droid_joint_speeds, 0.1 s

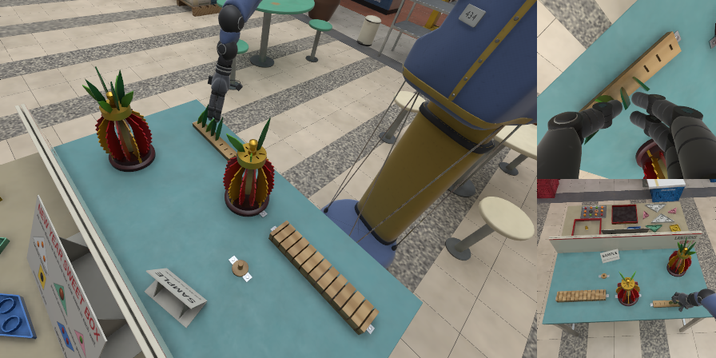R joints 92 59 -123 95 -40 -3 62, 790 -458 119, 25 16 -95, 43 87 26, 12, tips 0 -18 177, 15 17 178, -15 16 178. Torso joints 899. Base. Camera 1063 435 813, -37 -54 -76, -90 43 13

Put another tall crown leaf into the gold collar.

[0.00, 0.00, 0.00, 0.00, 0.00, 0.00, 0.00, 0.99, 0.000, 0.000, 0.000, 0.000, 0.000, 0.000, 0.000, 0.000, 0.000, 0.000, 0.000, 0.000, 0.00]
